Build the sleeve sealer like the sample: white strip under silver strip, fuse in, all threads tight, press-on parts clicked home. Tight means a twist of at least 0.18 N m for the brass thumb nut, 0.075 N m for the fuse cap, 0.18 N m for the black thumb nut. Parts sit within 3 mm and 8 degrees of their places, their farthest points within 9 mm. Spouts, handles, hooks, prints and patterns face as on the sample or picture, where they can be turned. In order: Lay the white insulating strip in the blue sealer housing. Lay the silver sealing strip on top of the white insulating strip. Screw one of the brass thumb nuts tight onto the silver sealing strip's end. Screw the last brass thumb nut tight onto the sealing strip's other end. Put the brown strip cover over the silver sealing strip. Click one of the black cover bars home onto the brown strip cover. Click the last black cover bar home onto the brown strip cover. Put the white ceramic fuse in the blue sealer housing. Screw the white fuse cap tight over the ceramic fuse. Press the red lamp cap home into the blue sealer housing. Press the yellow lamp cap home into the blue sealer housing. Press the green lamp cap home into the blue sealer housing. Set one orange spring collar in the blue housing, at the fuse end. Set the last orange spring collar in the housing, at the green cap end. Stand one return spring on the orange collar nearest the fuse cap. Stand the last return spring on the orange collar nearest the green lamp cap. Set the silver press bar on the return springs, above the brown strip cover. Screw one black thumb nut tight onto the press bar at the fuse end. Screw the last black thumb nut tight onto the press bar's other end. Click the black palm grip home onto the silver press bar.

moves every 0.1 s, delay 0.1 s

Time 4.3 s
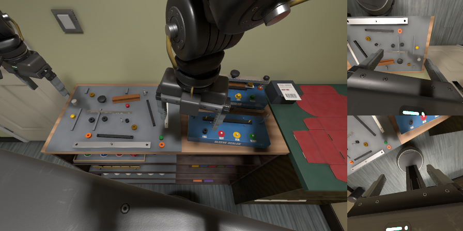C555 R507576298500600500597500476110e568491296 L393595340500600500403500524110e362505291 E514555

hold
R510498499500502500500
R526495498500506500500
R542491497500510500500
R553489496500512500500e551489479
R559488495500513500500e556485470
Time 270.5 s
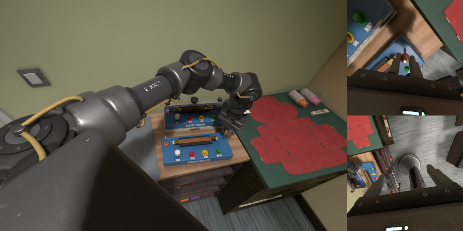C549 R605560245500600500523500403110e619486183 L565659361500600500567500426024e511564348 E540549

hold
L500502500
L500509500
L500515500
L500518500
L500518500
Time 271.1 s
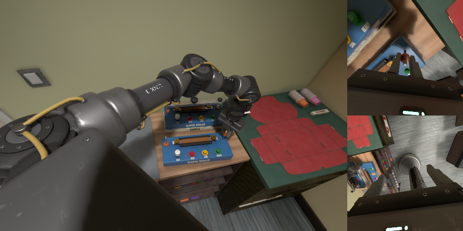C549 R605560245500600500523500403110e619486183 L565664361500600500567500426024e512568346 E540549

L500517500
L500517500
L500518500
L500515500
L500509500
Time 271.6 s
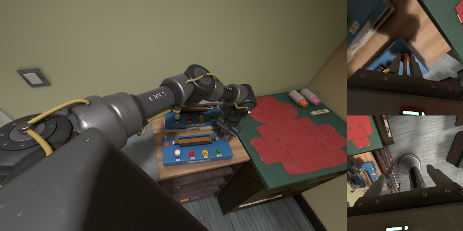C549 R605560245500600500523500403110e619486183 L565673361500600500567500426024e514574343 E540549

hold
hold
L500500500500500500510
L500500500500500500509
hold
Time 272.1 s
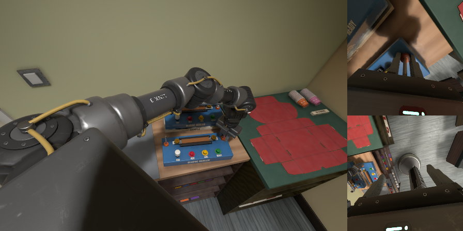C549 R605560245500600500523500403110e619486183 L565674361500600500567500426033e514574342 E540549

hold
L500498500
L499486500
L500469500
L500453500
L499446500500499500500
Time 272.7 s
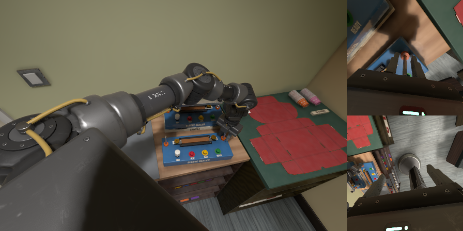C549 R605560245500600500523500403110e619486183 L565666361500600500567500426033e512567347 E540549

L485455504499493500500
L468472509499487501500
L454489513500482501500e456487529
L450498514500480500500e452489527
L448501514499479500500
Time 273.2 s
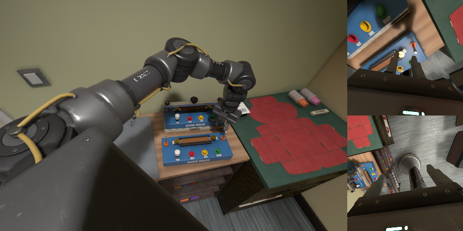C549 R605560245500600500523500403110e619486183 L550650365500600501582500443033e494556360 E540549

L450503513499479500500
L451502513500479500500
L450503513500479500500
L450503513500480500500
L450503514499480501500
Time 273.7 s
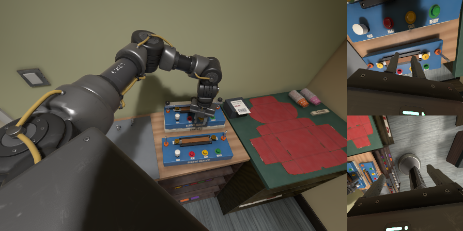C549 R605560245500600500523500403110e619486183 L527651371500600500596500473033e469558369 E540549

L450503514500480501500
L451503513500479500500
L450503513500479500500
L450502514500479500500e455498499
L451503514500480500500
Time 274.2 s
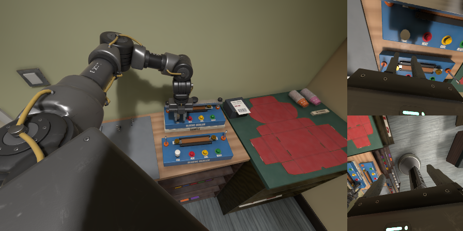C549 R605560245500600500523500403110e620486183 L502653378500600500600500509033e445559370 E540549

L450504514500480500500
L449507513500479500500
L450508514500479500500
L450510514500479500500
L450510514500479500500
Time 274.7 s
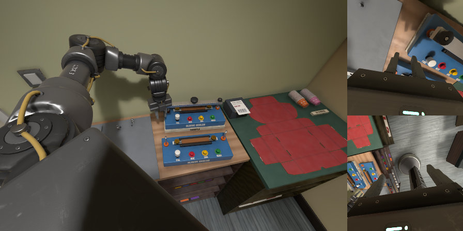C549 R605560245500600500523500403110e620486183 L474657386500600500588500547033e424560366 E540549

L451510513500480501500
L450509513500480501500
L451510513500480500500
L451510514500479500500
L452511513500480500500
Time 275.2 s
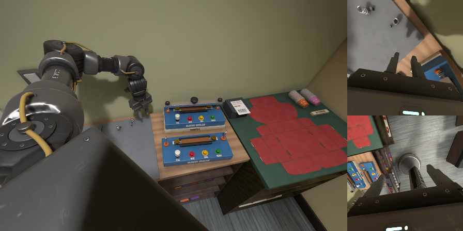C549 R605560245500600500523500403110e620486183 L451661392500600500569500573033e409562360 E540549

L456511512501482500500
L468515509501487500500
L483518505500493500500
L494514502500497500500
L498507500
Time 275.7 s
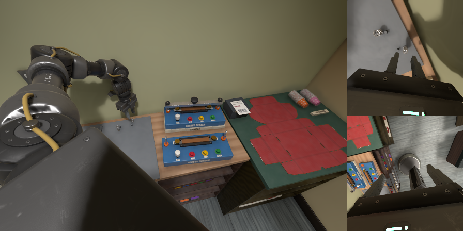C549 R605560245500600500523500403110e620486183 L436669397500600500550500587033e405564357 E540549

L500501500
hold
hold
hold
hold
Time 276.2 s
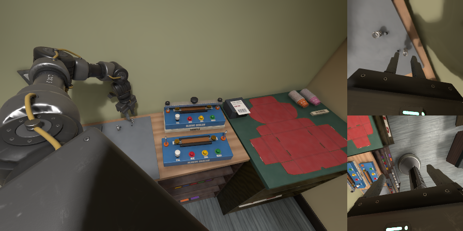C549 R605560245500600500523500403110e620486184 L435670397500600500550500587033e405564357 E540549

L500502500
L501504500
L501506500
L501506500
L500506500
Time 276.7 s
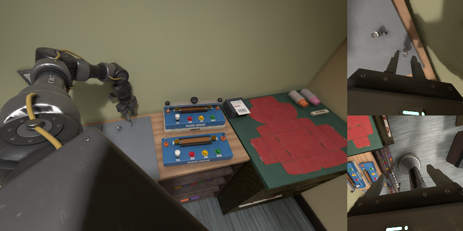C549 R605560245500600500523500403110e620486183 L435672397500600500550500587033e406565357 E540549

L500506500
L500506500
L500506500
L500506500
L500506499
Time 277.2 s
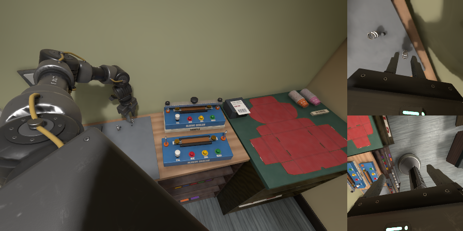C549 R605560245500600500523500403110e620486183 L435675397500600500550500587033e407567358 E540549

L500506499
L500506500
L501506500
L501506500
L500505500
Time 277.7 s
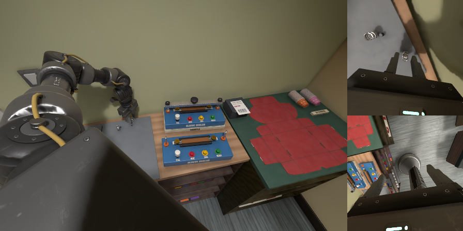C549 R605560245500600500523500403110e620486183 L436678397500600500550500587033e408569358 E540549

L500505500
L500504500
L500503500
hold
hold
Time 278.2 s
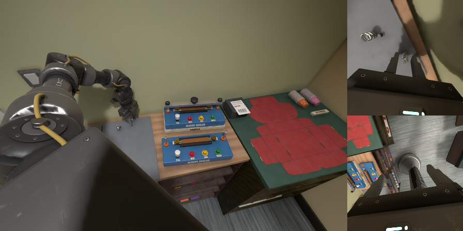C549 R605560245500600500523500403110e620486183 L436680397500600500550500587033e409570358 E540549

L500500500500500500478
hold
hold
hold
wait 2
L502486498500500500494
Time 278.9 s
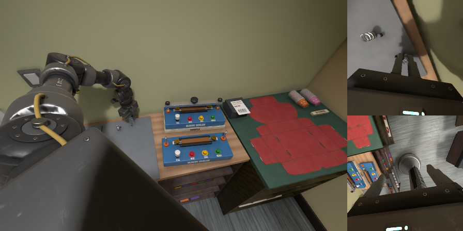C549 R605560245500600500523500403110e620486183 L435680397500600500550500587015e409570358 E540549

L506473495500499500504
L518468485500498500500
L529472474500497500500e496486501
L537476469500496500500
L539478468499495500500
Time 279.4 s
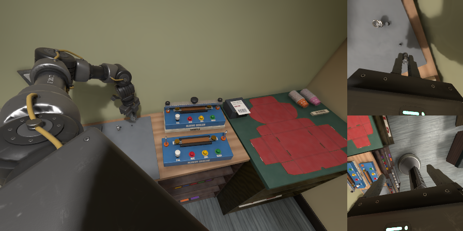C549 R605560245500600500523500403110e620486184 L446667388500600501546499589015e405563358 E540549

L540479467499495500500
L539479467499496500500
L539479467499496500500
L539479468499496500500
L539479468500496500500
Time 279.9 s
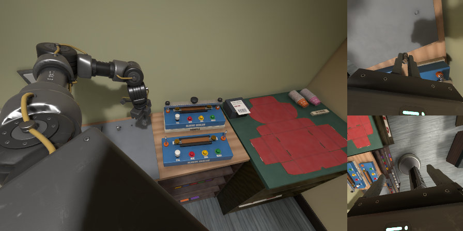C549 R605560245500600500523500403110e620486183 L464657373500600500540500592015e412562361 E540549

L539479467500496500500e532490514
L540479467500496500500e538481516
L539479468499496500500e545474516
L535484471499496500500e544478513
L529490475499496500500e538487510
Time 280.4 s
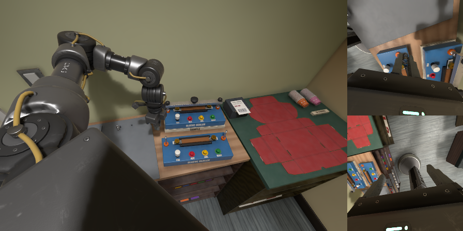C549 R605560245500600500523500403110e619486183 L485645356500600500533500595015e430553368 E540549

L517503484
L506514494
L500514499
hold
hold
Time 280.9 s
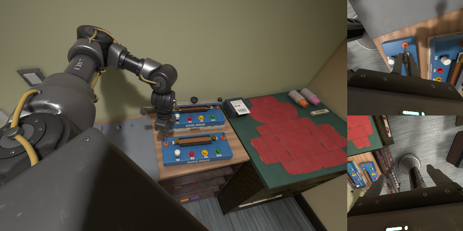C549 R605560245500600500523500403110e620486183 L489649352500600500531500595015e437555369 E540549

hold
hold
hold
hold
L499501501
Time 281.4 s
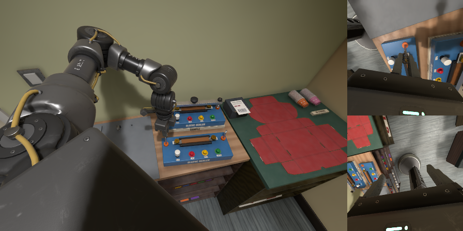C549 R605560245500600500523500403110e619486184 L489649352500600500531500595015e437555369 E540549

L499502500
L499503500
L499503500
L499504500
L499505500
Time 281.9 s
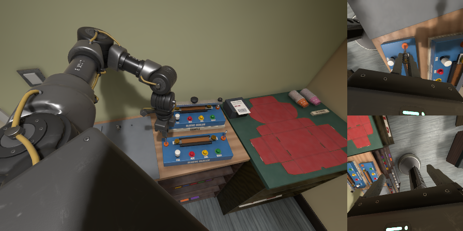C549 R605560245500600500523500403110e619486183 L489650352500600500531500595015e436556369 E540549

L499505500
L500505500
L500505500
L500505500
L500505500
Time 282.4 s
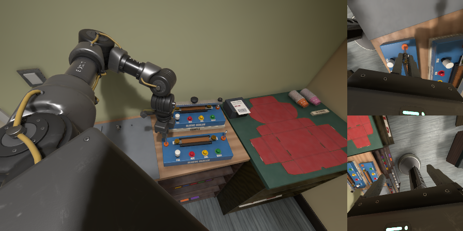C549 R605560245500600500523500403110e620486183 L489653352500600500531500595015e437557369 E540549

L500505500
L500505499
L500505499
hold
L500501500
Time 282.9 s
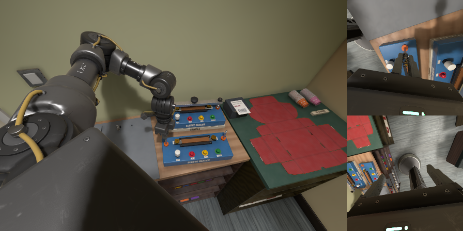C549 R605560245500600500523500403110e620486183 L489655352500600500531500595015e437559369 E540549

hold
hold
L500503500
L500509500
L500514500
L500515500
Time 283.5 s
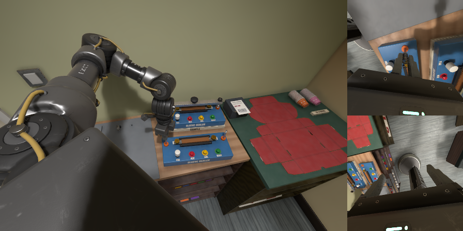C549 R605560245500600500523500403110e620486183 L489658352500600500531500595015e438561369 E540549

L500515500
L500515500
L499515500
L500515500
L500512499
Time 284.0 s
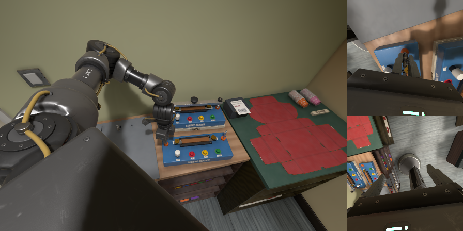C549 R605560245500600500523500403110e620486183 L489666352500600500531500595015e439566368 E540549

hold
L500501500
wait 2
L500500500500500500510
L500500500500500500509
hold
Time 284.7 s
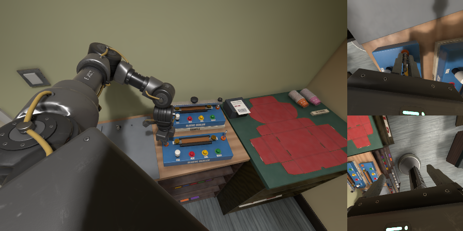C549 R605560245500600500523500403110e620486183 L489668352500600500531500595016e439567368 E540549

hold
L500492500
L500477500
L497465501500501500500
L492459503500502500500
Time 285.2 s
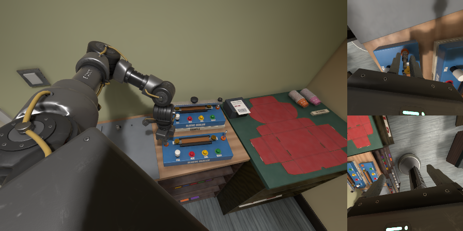C549 R605560245500600500523500403110e619486183 L489662352501600500531500595024e437562368 E540549

L480468508500506500500
L465485515500512500500
L453501519500516501509e451495487
L448509522500517501500e451496484
L448511522500517500500
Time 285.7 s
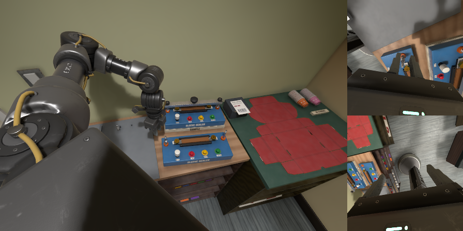C549 R605560245500600500523500403110e619486183 L474653358500600500547500588031e417557364 E540549

L450510521500517500500
L451509520500517500500
L450509521500517500500
L449510521501517500500
L449510521501517500500
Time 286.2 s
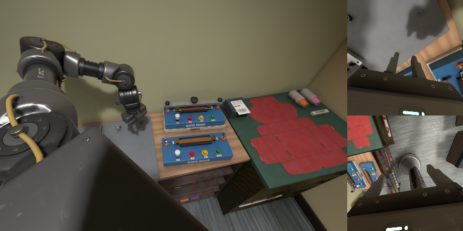C549 R605560245500600500523500403110e619486183 L448658369500600499570500571033e397557353 E540549

L450510522501517500500
L450510521500517501500
L454510519500516501500
L458511517500514500500
L470513513501511500500
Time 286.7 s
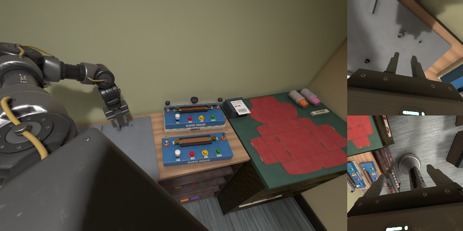C549 R605560245500600500523500403110e620486183 L424663379500600499588500548033e388557346 E540549

L482517508501506500500
L493515503
L499508501500501500500
hold
hold
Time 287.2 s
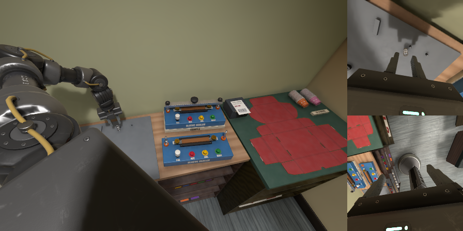C549 R605560245500600500523500403110e620486183 L417669382500600500591500541033e389558346 E540549

hold
L500507499
L500513500
L500517500
L500515501
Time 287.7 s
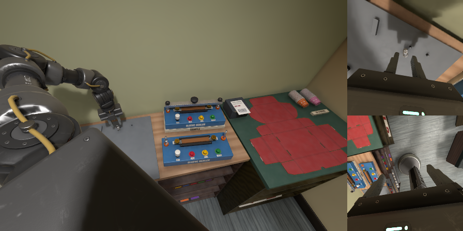C549 R605560245500600500523500403110e620486183 L417672382500600500591500541033e391560348 E540549

L500515500
L500514500
L500510499
L501505500
hold
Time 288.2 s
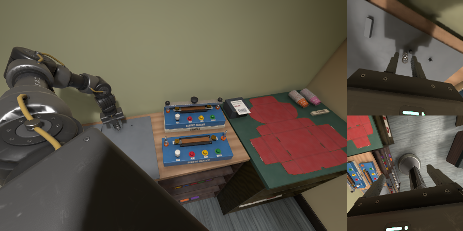C549 R605560245500600500523500403110e620486183 L417679382500600500591500541033e394562350 E540549

L500500500
hold
L500500500500500500477
L500500500
hold
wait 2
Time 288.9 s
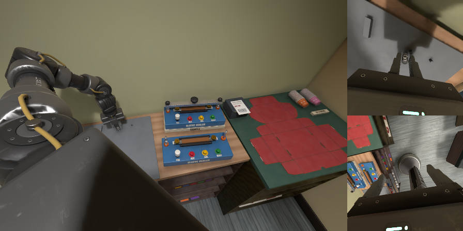C549 R605560245500600500523500403110e620486183 L417679382500600500591500541015e394562350 E540549

hold
L500500500500500500495
L500500500500500500504
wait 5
L504486499500501500500
L511473498500502500500
L527472495500506500500
L544480493500511500500
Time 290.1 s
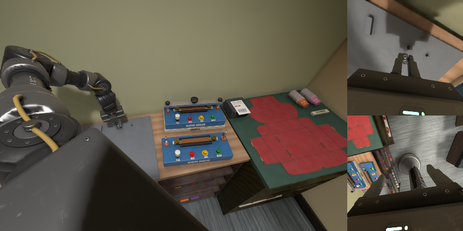C549 R605560245500600500523500403110e620486183 L422672381500600500593500538015e392560349 E540549

L555485492500514501500
L558487492499514501500
L558489492499514500500e531498521
L556489492500514500500
L555488492500513500500
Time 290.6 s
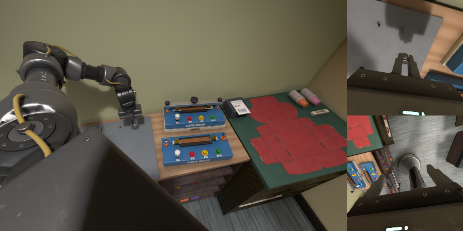C549 R605560245500600500523500403110e619486183 L450665377500600500599500514015e405559358 E540549

L556488491500513500500
L556489491499514500500
L557489491500514500500
L557489492500514499500e547497515
L557489492500514499500e549496513
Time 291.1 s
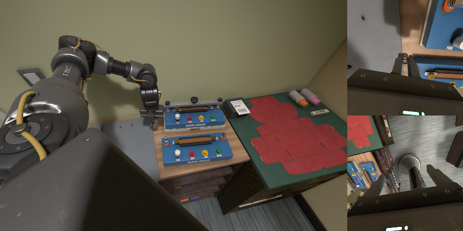C549 R605560245500600500523500403110e620486183 L478659373500600500600500490015e427559367 E540549

L556489491499514500500e553494511
L556488491500514500500
L556488492500514500500
L557489492500513500500
L557489492500513500500
